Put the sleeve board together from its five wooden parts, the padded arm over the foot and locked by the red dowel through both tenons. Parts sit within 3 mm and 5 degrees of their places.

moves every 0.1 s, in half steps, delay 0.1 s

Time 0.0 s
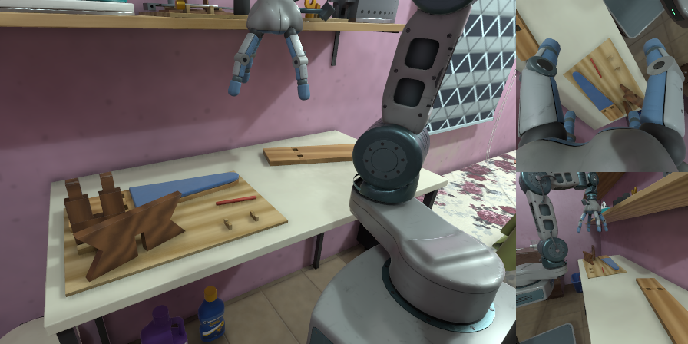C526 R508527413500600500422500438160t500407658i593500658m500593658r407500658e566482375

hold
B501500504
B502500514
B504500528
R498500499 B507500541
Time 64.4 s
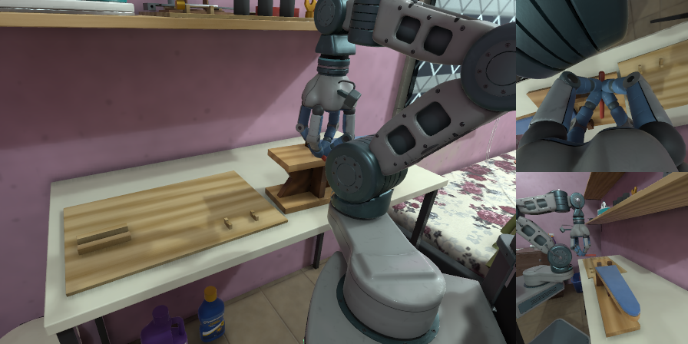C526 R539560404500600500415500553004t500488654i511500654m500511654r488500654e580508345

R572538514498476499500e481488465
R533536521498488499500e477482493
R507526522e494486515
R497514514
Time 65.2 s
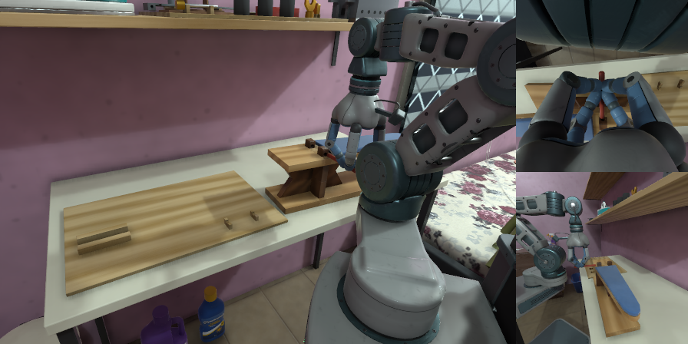C526 R555569408500600500407500535004t500488654i511500654m500511654r488500654e580505341

R493502506
R489504513
R489504517
R492502516
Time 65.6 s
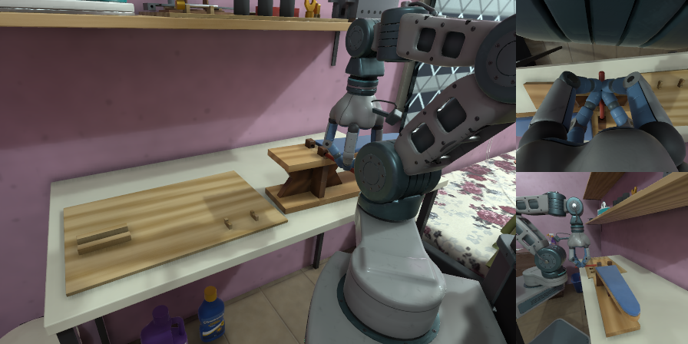C526 R554570410500600500406500535004t500488654i511500654m500511654r488500654e580504343

R492500516
R491500518
R491500518
R491500518
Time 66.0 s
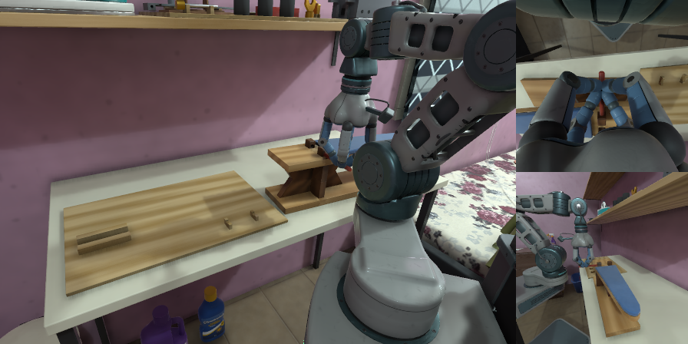C526 R552570413500600500407500536004t500488654i511500654m500511654r488500654e578502346

R491500518
R491500518
R491500518
R492500516
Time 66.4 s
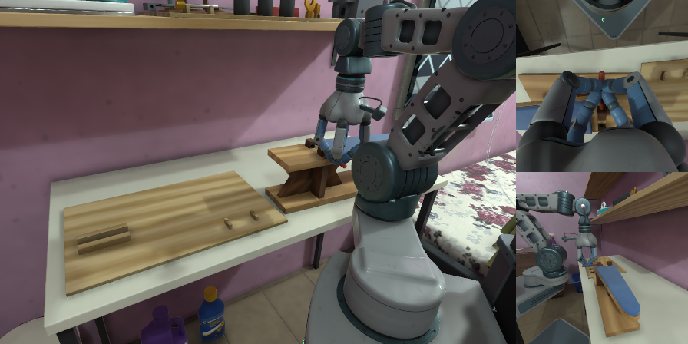C526 R550570417500600500407500536004t500488654i511500654m500511654r488500654e576499350

hold
R499500504
hold
hold
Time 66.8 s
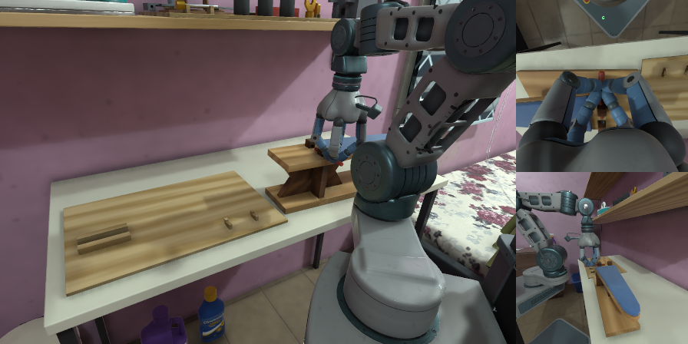C526 R549570420500600500407500536004t500488654i511500654m500511654r488500654e574498353

Ri466500473m500466472
Rt500515491i476500482m500475482r525500482
Rt500500499i496500496m500496496r505500496
Rt500489503i511500503m500511503r489500503
Rt500487504i514500504m500514504r487500504
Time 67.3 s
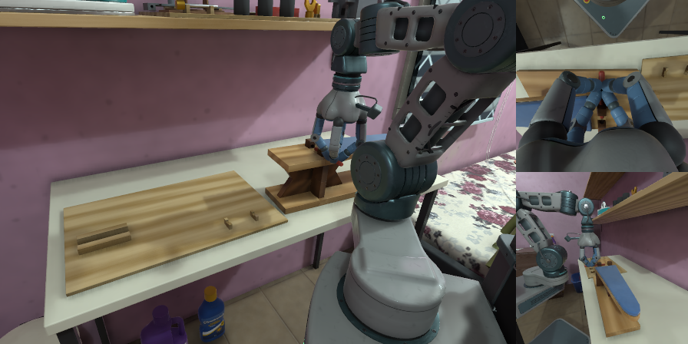C526 R549570420500600500407500536006t500487654i512500654m500512654r487500654e574498353

Rt500488504i514500504m500515504r486500504
Rt500496501i507500502m500507502r493500502
Ri502500500m500502500r498500500
R501500496t500501500i499500500
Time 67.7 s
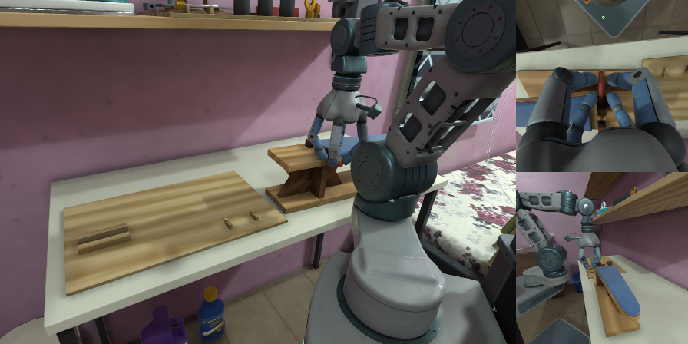C526 R549570420500600500407500536031t500475658i525500657m500525658r475500658e574498353

R506500485500498500500m500499500r501500500
R513502471
R520502458
R524502453
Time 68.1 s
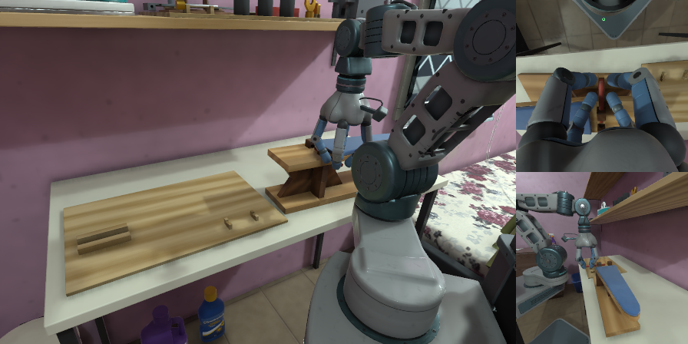C526 R551570415500600500406500535030t500475658i524500657m500525658r475500658e576500349

R520502458
R514502469
R508500484
R502500494
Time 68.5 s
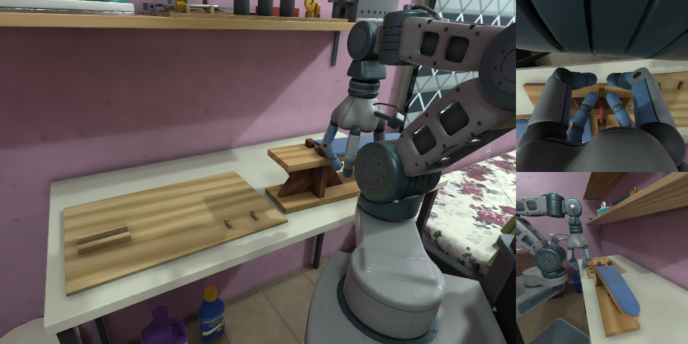C526 R555570407500600500406500535030t500475658i524500657m500524658r476500658e581506341

hold
hold
R499500502t500507500i494500500m500494500r507500500
R499500504t500505498i496500498m500496498r505500498
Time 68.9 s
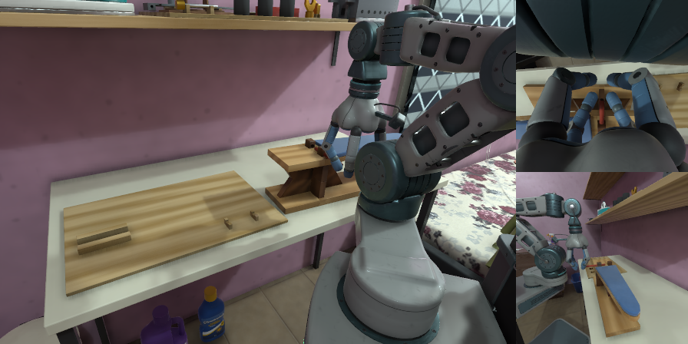C526 R555570407500600500406500535029t500475658i524500657m500524658r476500658e581506340

R496502505t500513494i481500491m500481491r519500491
R495502507t500505500i496500500m500495500r505500500
R493502512t500500502m500500502r500500502
R492500521t500499503i503500504m500503504r497500504
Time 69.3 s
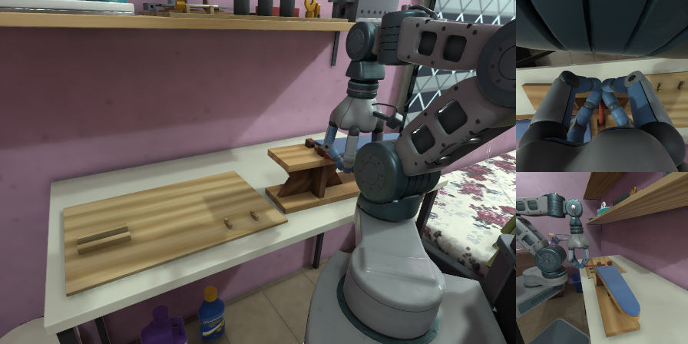C526 R554571409500600500406500535009t500486656i514500655m500513655r487500655e580505341

R491500524t500502501i499500502m500499502r501500502
R488500526t500508496i488500494m500488494r512500494
R489500524t500518489i473500483m500473483r527500483
R489500524t500499501i501500501m500501501r499500501
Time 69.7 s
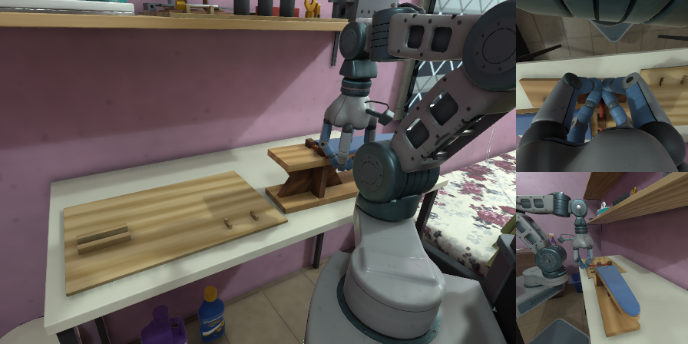C526 R552571414500600499406500535003t500489656i511500655m500511655r490500656e578502346

R488500526
R489500524r497500502
R489498524
R490500520
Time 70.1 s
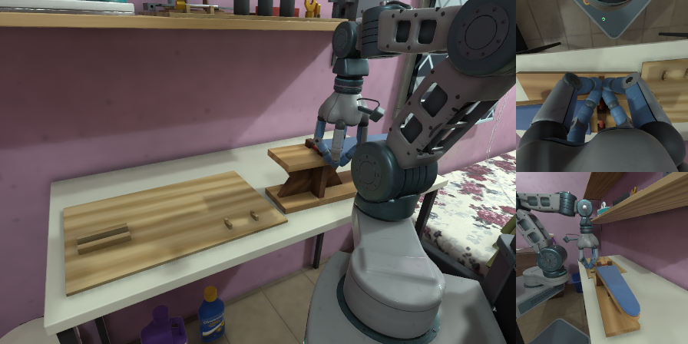C526 R550571419500600499406500535008t500486658i513500657m500513657r487500657e575499351

R493500512
hold
hold
hold
R507492486t500488500i512500500m500514500r486500500
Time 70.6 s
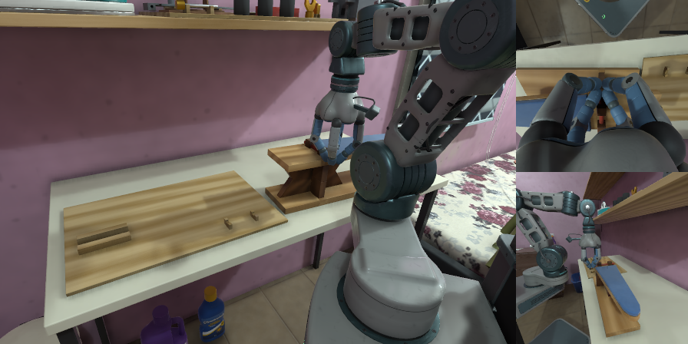C526 R548571421500600500406500535008t500486658i513500657m500513657r487500657e573497354

R514482469t500476500i524500500m500529499r471500499
R518468458t500472500i529500501m500530500r470500500
R518454458i521500500m500520500r480500500
R517442466m500508500r491500500
